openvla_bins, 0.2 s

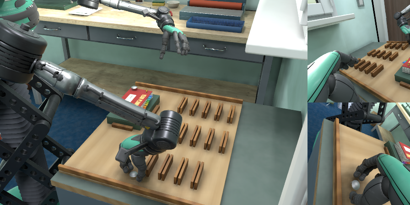R -53 181 770, -1 84 54, -64 -42 64, 30, tips 14 24 124, 23 70 125, 7 70 125, -10 40 66, -21 39 59. L 66 -193 1177, -10 99 -12, -58 4 81, 96, tips 15 12 123, 21 -106 124, 4 -106 125, -13 -107 122, -28 -104 102. Base. Camera 580, 0 -86 -52

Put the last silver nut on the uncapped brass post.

128 130 129 128 128 128 81 128 128 128 128 128 128 128 128 128 128 128 128 128 128 128 128 128 128 128 128 128 255 128 128 128 128 128 128 128 128 128 128 128 128 128 128 128 128 128 128
